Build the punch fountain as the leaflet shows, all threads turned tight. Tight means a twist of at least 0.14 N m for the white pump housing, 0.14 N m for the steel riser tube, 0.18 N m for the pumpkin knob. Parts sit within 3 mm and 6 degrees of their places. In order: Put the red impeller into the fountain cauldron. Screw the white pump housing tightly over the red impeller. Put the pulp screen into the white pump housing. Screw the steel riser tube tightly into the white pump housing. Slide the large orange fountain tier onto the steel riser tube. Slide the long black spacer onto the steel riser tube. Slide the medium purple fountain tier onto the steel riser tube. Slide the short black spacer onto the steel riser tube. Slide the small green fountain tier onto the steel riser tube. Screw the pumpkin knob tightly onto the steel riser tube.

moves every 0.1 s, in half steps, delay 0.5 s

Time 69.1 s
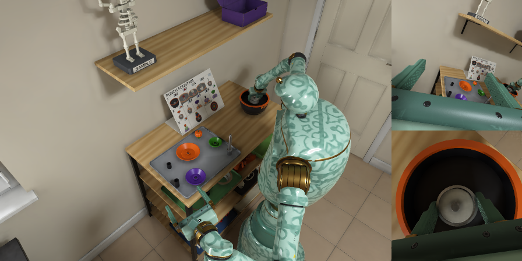C544 R592803637494592538599500515068e631698584 L482698373450507586585483550110e562744327

hold
hold
hold
R503498500500500500520
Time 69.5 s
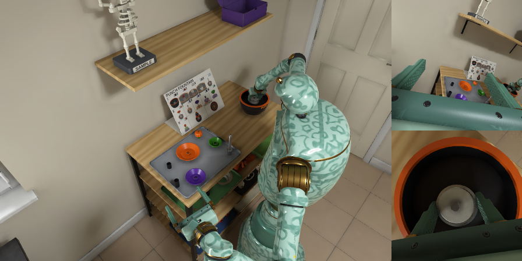C544 R592803637494592538599500515067e631698584 L482698373450507586585483550110e562744327

hold
hold
hold
R500496500
R499482499
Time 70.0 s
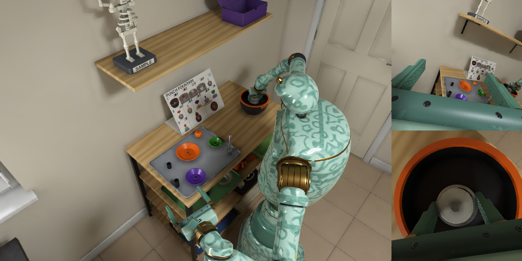C544 R592803637494592538599500515075e631698584 L482697373450507586585483550110e562744327

R496462496
R492446485500498500500
R485442465499492499500
R470454433495484497500
R460470410492476494500
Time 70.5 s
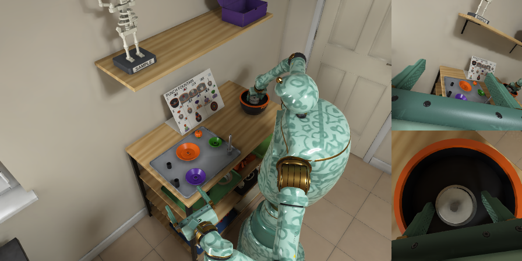C544 R592802637494592538599500515087e632697584 L482697373450507586585483550110e562744327

R453478400492472494500
R452480398492470494496
R452480398490468492500
R453478397489466491496e499504501
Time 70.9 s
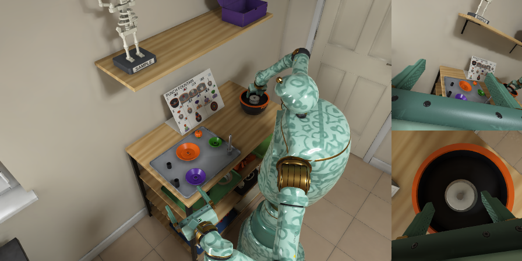C544 R588791630493593536598499521087e635688582 L482697373450507586585483550110e562744327

R453478397489466491500
R453478397490466492496
R453480397490464492500
R453478397489464491496
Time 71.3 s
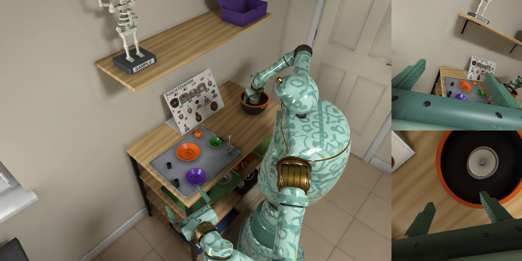C544 R578786609491595530591496541083e635685581 L482697373450507586585483550110e562744327

R453478397489464491500
R453478397489464491496
R454480401490464492500
R454478401490464492496
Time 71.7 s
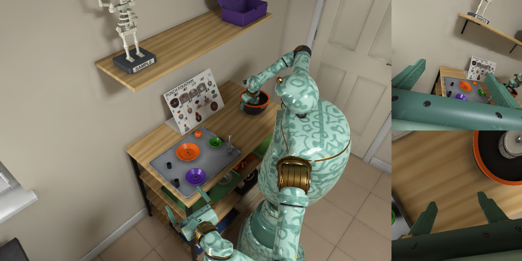C544 R568781588490597521578494563075e634687582 L482697373450507586585483550110e562744327

R456478400490468492500
R455478398492468491496e412606495
R454478401493470493500
R454478404493472493496
